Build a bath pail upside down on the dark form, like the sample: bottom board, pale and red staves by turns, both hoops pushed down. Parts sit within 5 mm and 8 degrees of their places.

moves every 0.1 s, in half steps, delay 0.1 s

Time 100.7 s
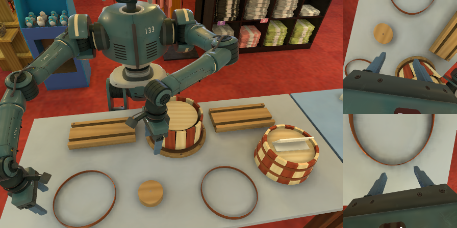C544 R393698347517598506527501404074e375630417 L477667378489599495458500591074e535607429

L384636462496488504500
R501500499 L400636467496490504500
L432604477496494504500
L463564488497496503500
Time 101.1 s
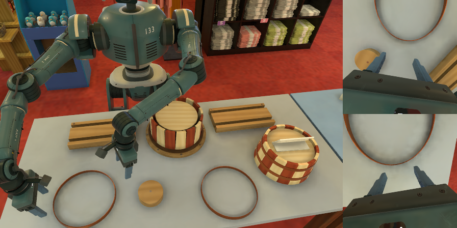C544 R393699346516598505527500404074e375630417 L453694371486599493451499587074e511625427

L490528493
hold
L501500499
hold
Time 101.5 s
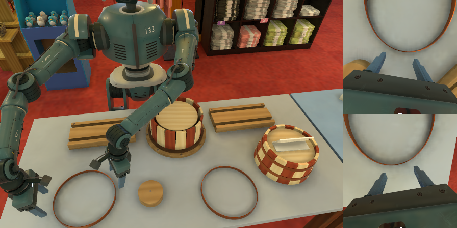C544 R393698346516599505527500404074e375630417 L450700370485599492450500587074e508628427

hold
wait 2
R501500501 L501502501
hold
hold
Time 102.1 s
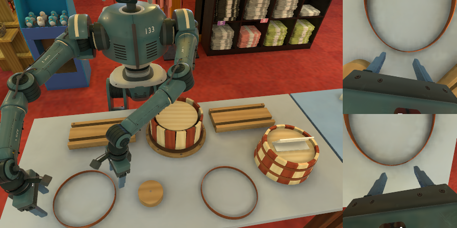C544 R394699347516599505527500404074e374630417 L450700370485599492450500587074e509628427

hold
R503506500 L499506499
R504514501499500499500 L497512497
R507526501 L494524497
R507532501 L492532497
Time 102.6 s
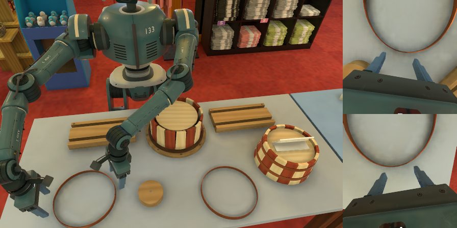C544 R394701347517598504527500404074e375632417 L450703370485599492450500587074e507630427

R508530500 L493528496
R507518501 L496518496499500501500
R508508503 L494508497
R510502504500500500496 L490502496500500500496
